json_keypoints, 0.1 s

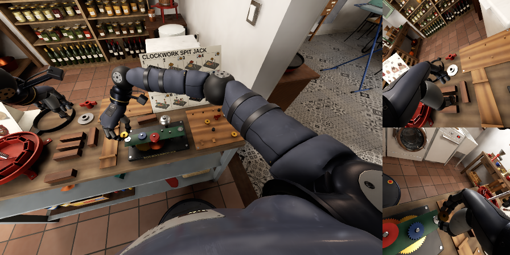R 471 162 949, -2 3 -100, -60 80 3, 21, tips 15 26 124, 24 62 125, 6 62 125, -10 43 56, -22 41 51. L 554 321 1045, 1 0 -100, -96 -29 -1, 37, tips 15 -21 124, 23 -73 125, 6 -73 125, -10 -41 66, -21 -39 59. Base. Camera 120 -19 1402, 55 -16 -82, -28 -96 0
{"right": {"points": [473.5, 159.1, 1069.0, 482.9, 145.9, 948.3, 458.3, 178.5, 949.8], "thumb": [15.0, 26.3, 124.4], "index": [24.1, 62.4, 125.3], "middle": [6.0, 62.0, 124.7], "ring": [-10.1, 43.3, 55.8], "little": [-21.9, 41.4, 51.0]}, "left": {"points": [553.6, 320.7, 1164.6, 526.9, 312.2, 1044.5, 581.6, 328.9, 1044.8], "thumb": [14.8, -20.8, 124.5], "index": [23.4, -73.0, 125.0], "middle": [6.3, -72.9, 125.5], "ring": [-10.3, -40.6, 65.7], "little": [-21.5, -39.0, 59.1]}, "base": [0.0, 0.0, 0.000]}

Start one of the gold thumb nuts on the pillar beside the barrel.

{"right": {"points": [473.7, 157.5, 1053.8, 479.3, 150.9, 933.4, 463.7, 171.6, 934.3], "thumb": [16.0, 40.3, 121.4], "index": [22.2, 54.2, 123.3], "middle": [6.0, 57.0, 122.7], "ring": [-10.6, 43.7, 55.2], "little": [-21.4, 41.3, 51.0]}, "left": {"points": [553.6, 319.5, 1165.1, 526.9, 311.1, 1044.9, 581.7, 327.7, 1045.2], "thumb": [14.9, -20.6, 124.5], "index": [23.4, -73.1, 125.0], "middle": [6.3, -72.9, 125.4], "ring": [-10.3, -40.4, 65.2], "little": [-21.1, -39.1, 59.1]}}
